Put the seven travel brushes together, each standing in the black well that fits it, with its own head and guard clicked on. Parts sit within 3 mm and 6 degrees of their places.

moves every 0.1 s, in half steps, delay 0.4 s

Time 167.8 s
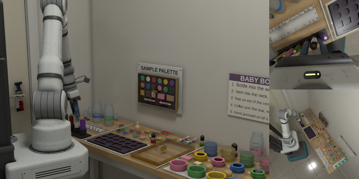C512 R428629712518598509544500410037e419498650

hold
hold
hold
hold
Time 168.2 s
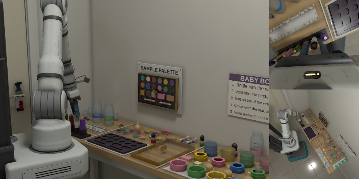C512 R428629712518598509544500410037e419498650

hold
R500480500
R500458500
R498432499
R501420498
R513428493
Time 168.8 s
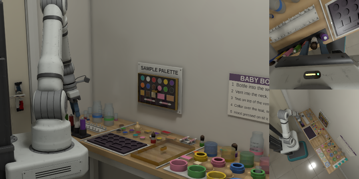C512 R428629712518598509544500410037e419498650

R532448487499502502500
R564474473
R594490460498504504500
R617504447498504504500
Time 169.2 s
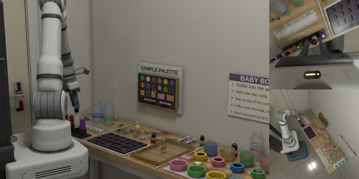C512 R428617712518598509544500410037e419494641

R627512445498504504500
R629518444498504504500
R628522443
R628522443497504501500
